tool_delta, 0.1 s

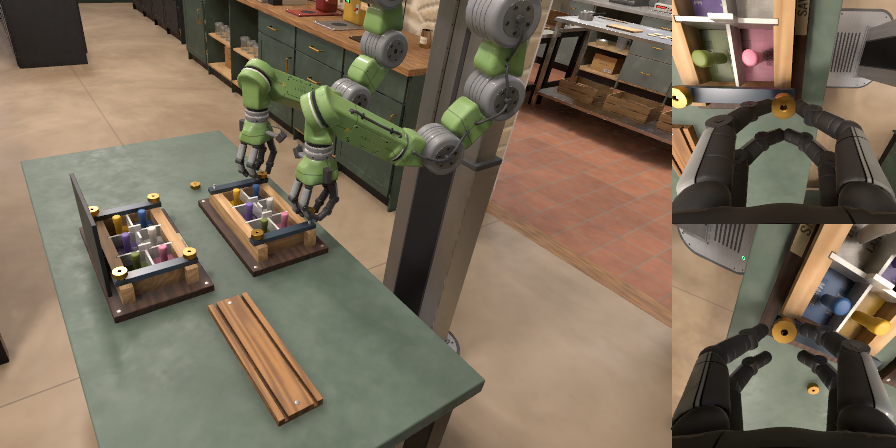R -163 612 1160, 0 100 0, -49 0 -87, 33, tips 19 -25 147, 18 25 146, -18 24 146, -18 -24 146. L 0 589 929, 0 100 0, 83 0 56, 19, tips 18 17 146, 18 -18 146, -18 -5 142, -18 6 142. Base. Camera 697, 5 55 83, 100 -9 0

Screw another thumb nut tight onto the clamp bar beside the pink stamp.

R502501499500500494500t500499499i500500500m500501500r500499500 L500500500500500499485t500484493i500524489m500509495r500490495 B500500500
